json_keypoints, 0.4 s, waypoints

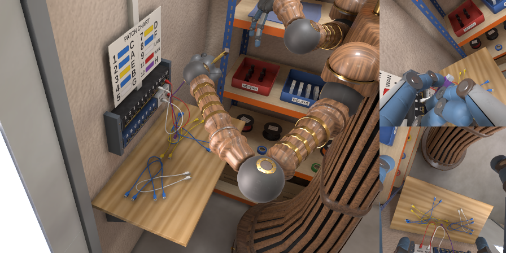R 355 -165 592, -19 15 -97, 43 90 5, 195, tips 0 -110 179, 109 0 179, 0 109 179, -109 0 179. L 557 104 522, 11 -86 -50, -98 -17 7, 0, tips 0 -21 146, 9 0 178, 0 25 104, -19 1 182. Base. Camera 266 1226 1254, 22 -72 -66, -94 -34 5
{"right": {"points": [378.7, -183.1, 708.5, 308.6, -262.1, 586.8, 402.1, -68.4, 597.6], "thumb": [0.0, -109.7, 178.9], "index": [109.4, 0.0, 179.0], "middle": [0.0, 109.5, 179.0], "ring": [-109.4, 0.0, 179.0]}, "left": {"points": [544.4, 207.4, 582.2, 547.5, 102.5, 523.2, 567.2, 105.8, 521.7], "thumb": [0.0, -20.9, 146.0], "index": [9.4, -0.3, 177.8], "middle": [0.0, 24.9, 104.1], "ring": [-18.6, 0.9, 182.3]}, "base": [0.0, 0.0, 0.000]}

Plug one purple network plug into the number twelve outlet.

{"right": {"points": [378.9, -184.3, 708.4, 308.5, -262.9, 586.5, 402.4, -69.4, 597.7], "thumb": [0.0, -109.6, 178.9], "middle": [0.0, 109.4, 179.0]}, "left": {"points": [544.4, 207.3, 582.2, 547.5, 102.4, 523.1, 567.2, 105.8, 521.7], "thumb": [0.0, -25.8, 139.5], "index": [-1.6, 0.6, 171.3], "middle": [0.0, 24.9, 110.4], "ring": [-7.6, -0.1, 177.0]}, "base": [0.0, 0.1, 0.000]}
